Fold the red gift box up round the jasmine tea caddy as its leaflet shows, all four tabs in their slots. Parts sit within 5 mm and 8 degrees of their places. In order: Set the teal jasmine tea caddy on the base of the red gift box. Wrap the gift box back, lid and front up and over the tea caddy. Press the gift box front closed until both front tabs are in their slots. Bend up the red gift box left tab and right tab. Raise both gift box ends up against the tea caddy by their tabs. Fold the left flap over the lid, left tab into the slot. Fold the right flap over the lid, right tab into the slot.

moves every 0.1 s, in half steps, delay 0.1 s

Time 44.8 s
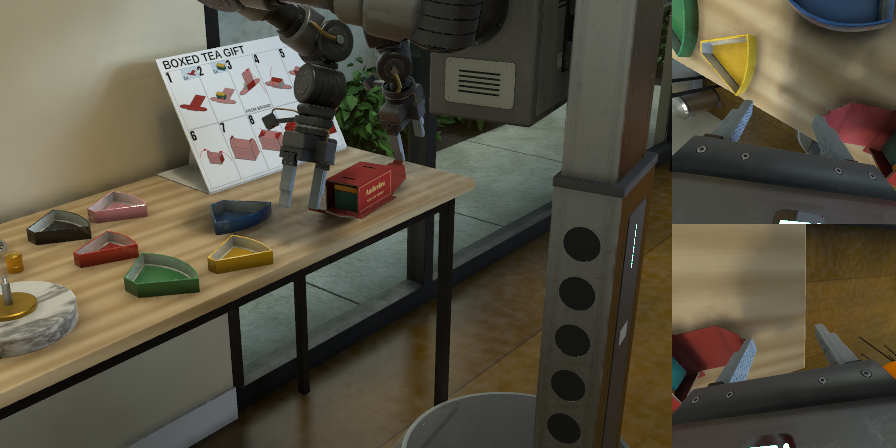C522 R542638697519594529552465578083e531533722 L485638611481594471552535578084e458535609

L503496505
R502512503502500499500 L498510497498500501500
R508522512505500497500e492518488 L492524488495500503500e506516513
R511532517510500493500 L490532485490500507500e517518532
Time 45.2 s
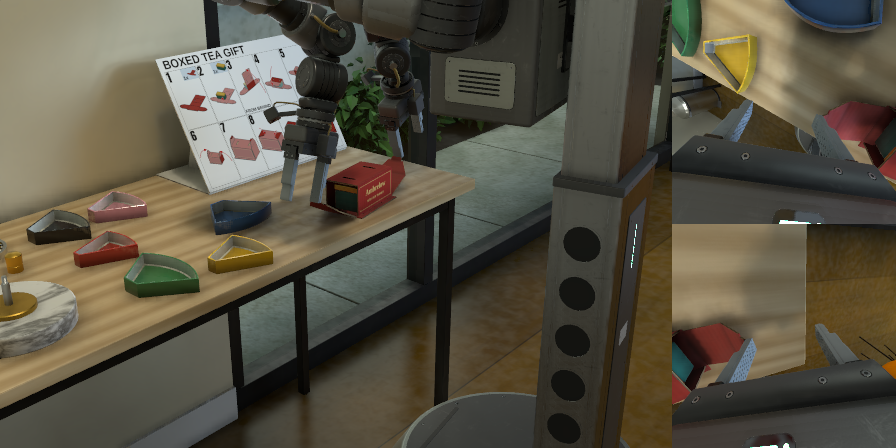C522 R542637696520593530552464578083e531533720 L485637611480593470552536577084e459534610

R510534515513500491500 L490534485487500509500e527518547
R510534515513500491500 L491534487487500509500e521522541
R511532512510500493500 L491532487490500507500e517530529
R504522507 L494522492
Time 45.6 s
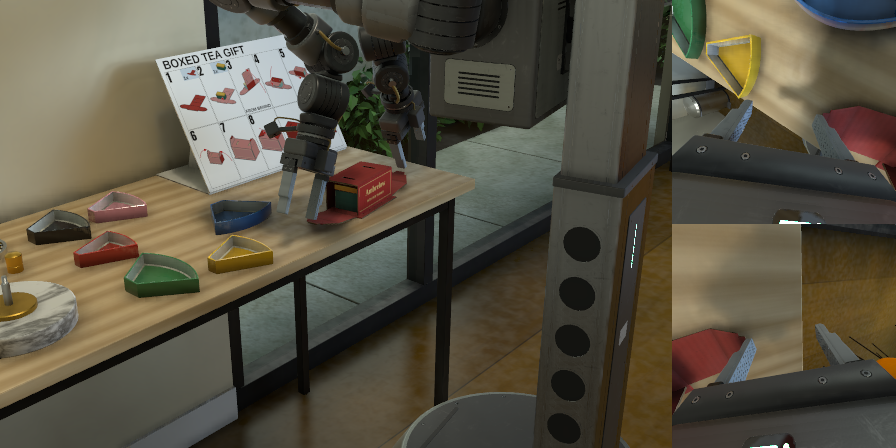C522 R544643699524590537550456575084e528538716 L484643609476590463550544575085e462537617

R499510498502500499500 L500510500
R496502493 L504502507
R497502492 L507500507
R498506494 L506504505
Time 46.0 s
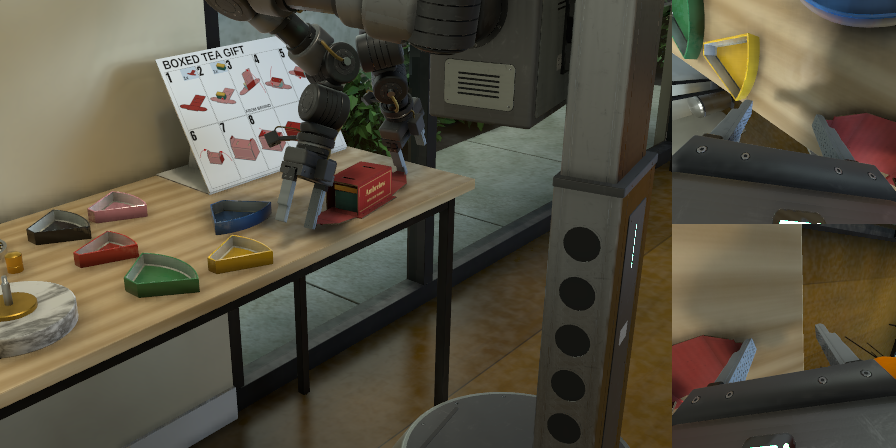C522 R544645700526588539549453574083e527541715 L483646608474589461549546574084e463540619

R497508495 L503508505
R497510495 L503512505
R496510493 L504510507
R493508490 L507508510
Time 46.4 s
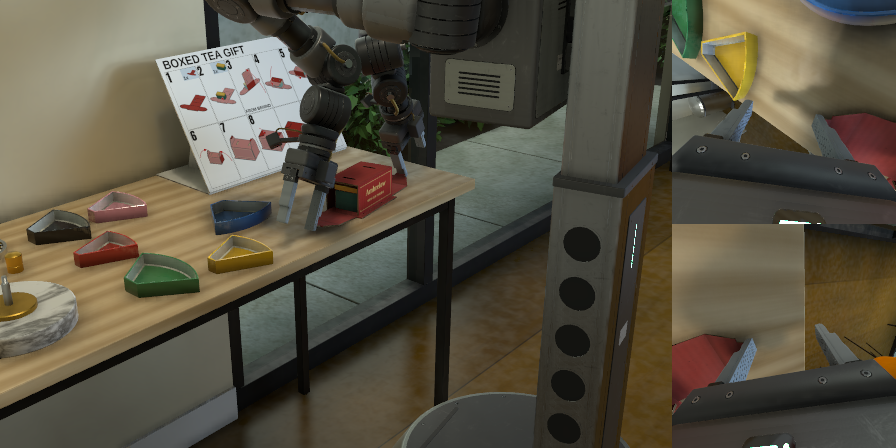C522 R544647699526588540549452573083e527543714 L483647608474588461549547573084e464542620

R491504487 L509504513
R489502483 L511502517
R487502480 L514502517
R489502483 L511502512
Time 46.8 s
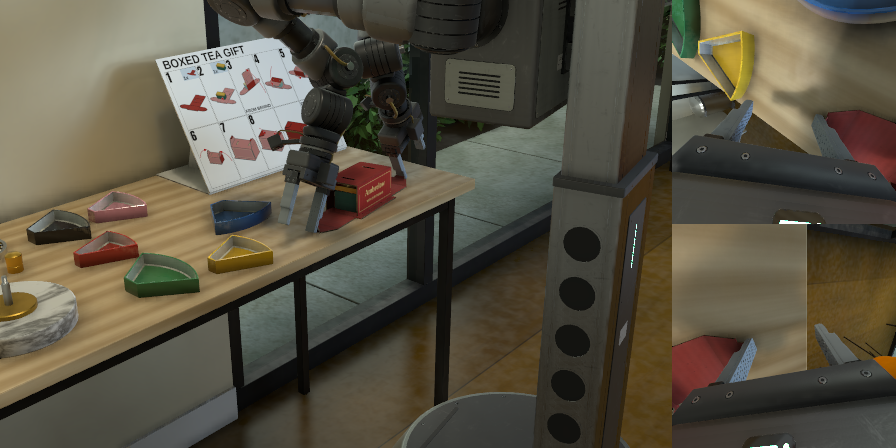C522 R543648699527588540549452573083e526544713 L484647610474588460549547573084e465542621

hold
R497504495492500506500 L503504505508502494500
R506506508487500509500 L497506495512502489500
R515512522480500513500 L491512487520500484500e445500416
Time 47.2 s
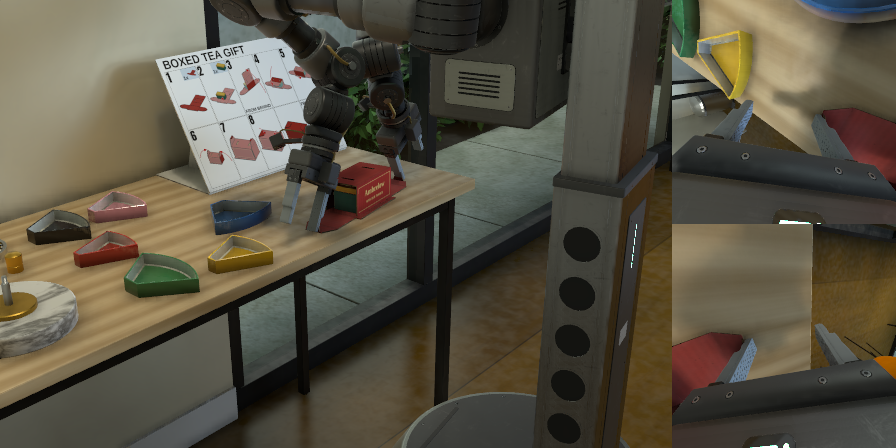C522 R543648697525589538549454574083e527543715 L484648610474589462549546574084e463542619

R515512522475500517500 L488514482525500483500e438504395
R510508515482502512500 L492508484518500488500e457506418
L497504492508500494500e482504464
hold
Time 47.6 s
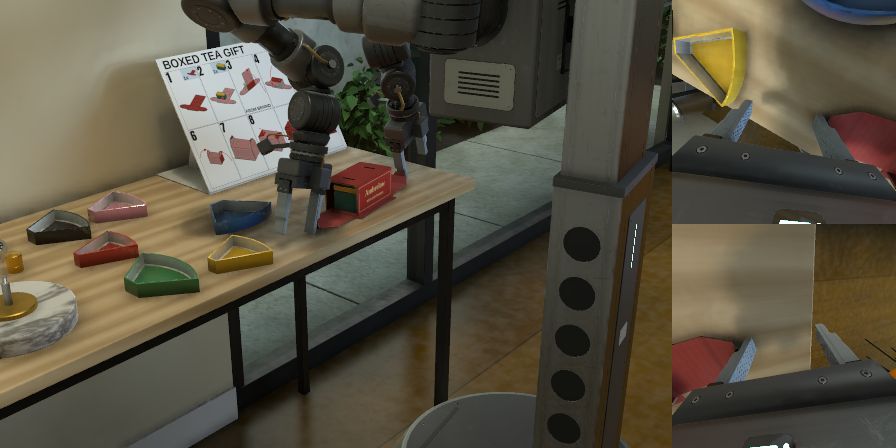C522 R545650701517595526553469579084e534543727 L483650607483595474553532579085e455543605

R500500500
hold
hold
R496500493498500501500 L501500502502500499500
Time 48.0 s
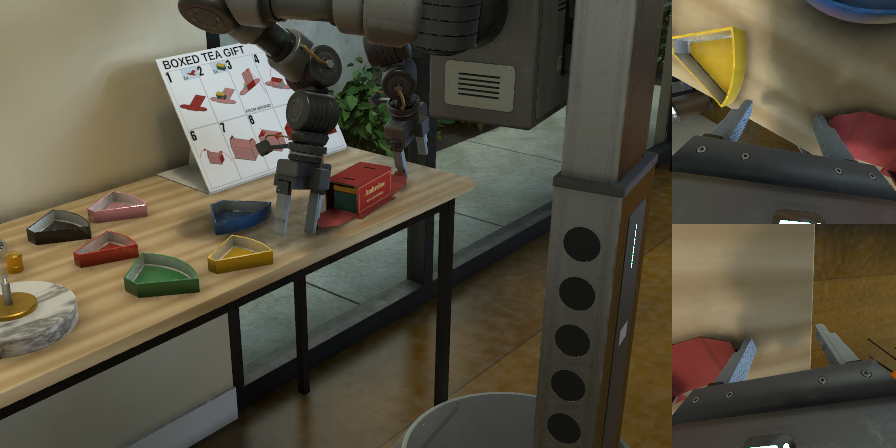C522 R545650701517595526553469579084e534543727 L483650607483595474553531579085e455543604

R491500487497500502500 L502500503505500497500
R490498485492500506500 L503498505510500493500
R492494488485500510500 L504494507513500491500e477502445
R494490492482500512500e542498554 L504490507517500489500e471508425
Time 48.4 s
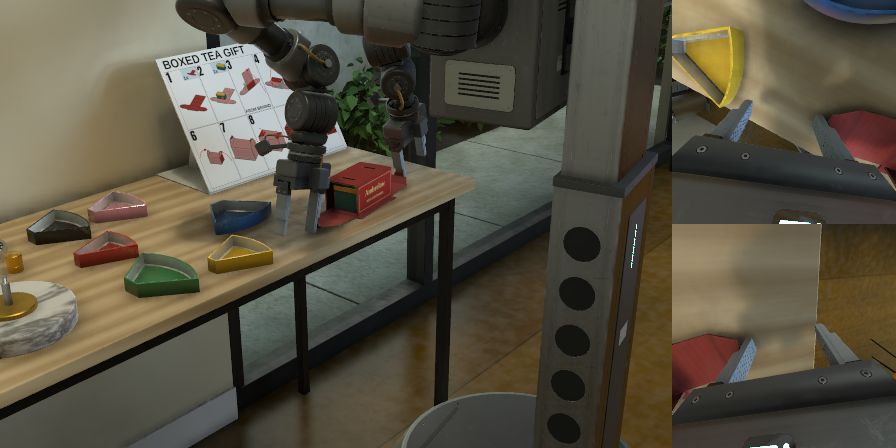C522 R544650699516596523554472580084e534543728 L483650608485596477554527580085e454543601

R496488493478500515500e556510568 L506488508520500487500e472508413
R496484491474500518500 L507484510526500482500e474498397
R491480487470500520500 L511480512531500479500
R488474482470500520500 L512474518533500480500
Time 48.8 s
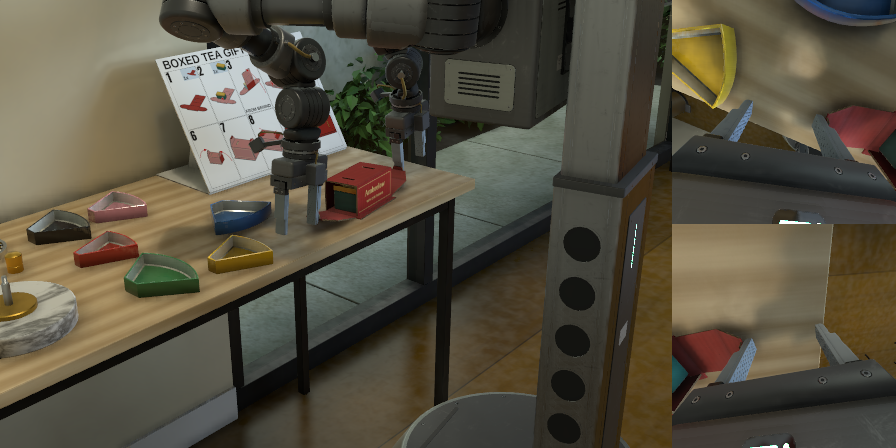C522 R543647697506599509555489583083e544543740 L484647609494599490556511582084e449544585

R484472477472500519500 L516472523526500482500
R481472472477500516500 L519472528523500484500
R477474470482500512500 L522472533518500488500
R474474462488500508500 L526474538512500492500
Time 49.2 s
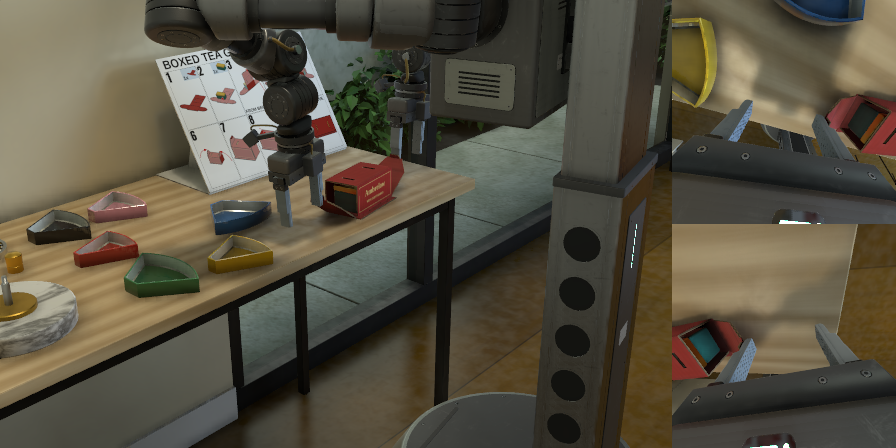C522 R540642693494599490555512583083e557543751 L487642613507599509556489582084e447543567

R472476459 L528476541
R472480459502500499500 L528482541500500500500
R475486464 L525486536497500502500
R483490475503500498500 L516492523
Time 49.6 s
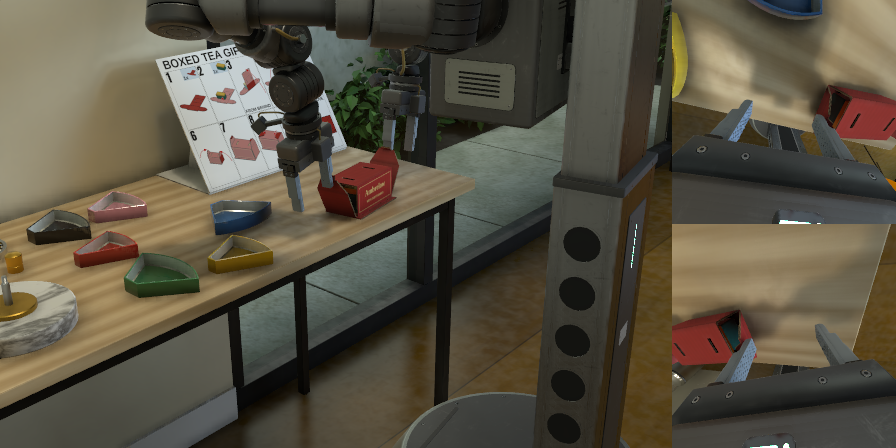C522 R534637684491599486555517582084e551540746 L493637622510599514555483582085e447540575

hold
hold
hold
R490498485502500499500 L511504517498500501500
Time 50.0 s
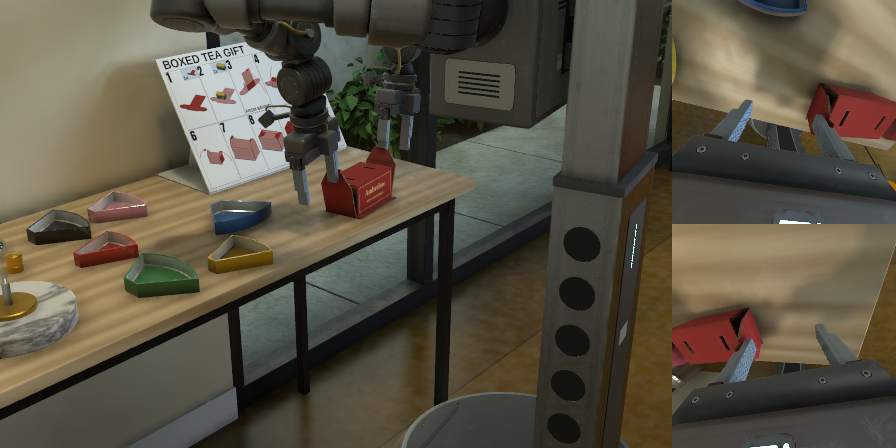C522 R532636682491599487555515582084e549539744 L494636624509599513555484582085e448539578

R480494470 L520510530497500502500e511502558
R475494464502500499500 L519510528e510500554
R479498469502500499500
R481500472503500498500
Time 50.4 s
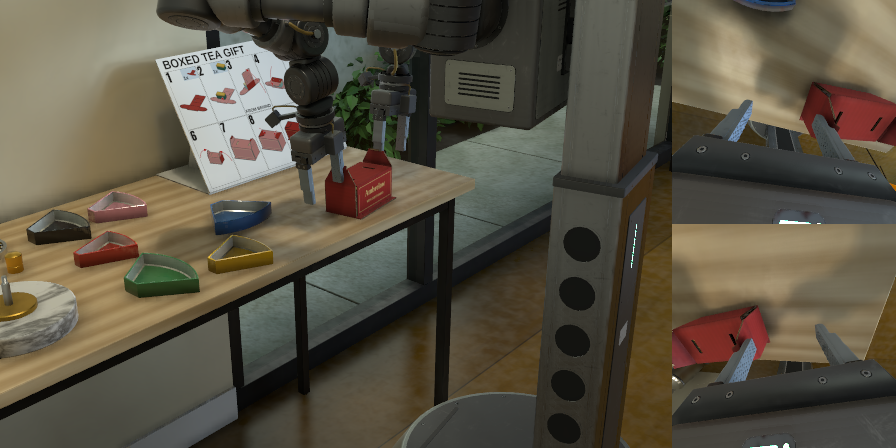C522 R530635678492599488555514582084e544538739 L497638628508599512556486582085e449540586

R484502472505500497500 L502500499
R489504481505500497500e471490461 L502500499
R494506492505500497500e481496476 L499500498
R500506500505500497500e488498486
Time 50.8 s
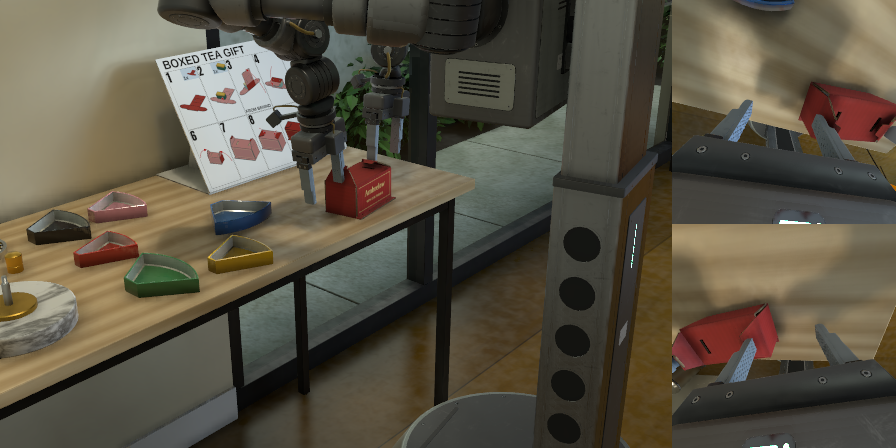C522 R526636673494600492555510583084e537536731 L497638628508599512555486582085e449539586

R501504502e492500488
R503506505503500498500e496500493
hold
R503504505503500498500
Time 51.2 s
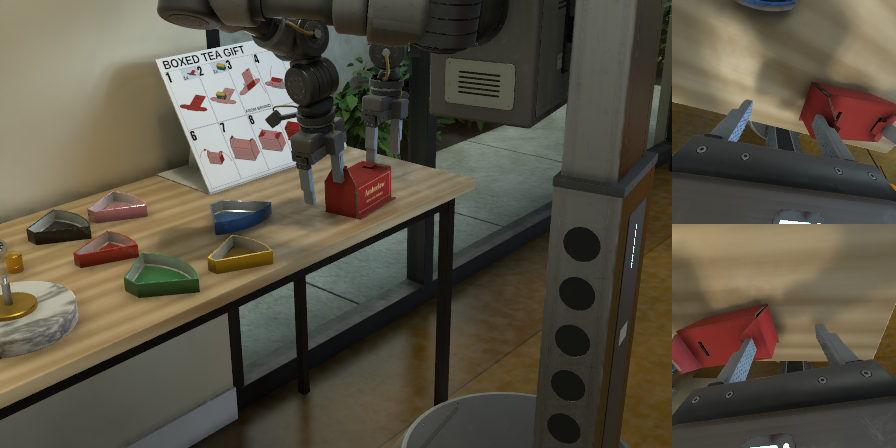C522 R527636673496600494556508583084e537536730 L496638628508599512556486582085e449539586

R502504503503500498500
R500504500505500497500
R499506498507500496500 L500498500
R498508497507500496500 L501490502
